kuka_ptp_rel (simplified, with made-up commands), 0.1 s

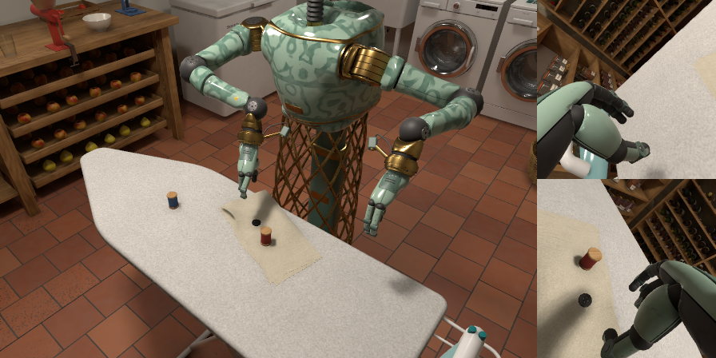R joints 81 10 77 106 -140 -73 86, 375 59 969, 0 0 -100, 92 38 0, 38, tips 13 5 95, 13 74 96, 5 37 62. L joints 122 111 58 123 62 57 -153, 345 383 1030, 7 1 -100, -99 -14 -7, 37, tips 12 -15 105, 18 -64 105, 3 -65 105. Torso joints 794. Camera 958 620 1618, -60 -52 -61, -65 76 0

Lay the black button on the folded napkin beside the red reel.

R: PTP_REL {A1 0.64, A2 2.79, A3 1.52, A4 5.26, A5 0.67, A6 -3.76, A7 1.99}
R: GRIP(38.0)
L: PTP_REL {A1 -0.06, A2 -0.02, A3 -0.26, A4 -0.13, A5 -0.15, A6 -0.30, A7 0.03}
L: GRIP(37.5)
SET_torso({t1 1.1})
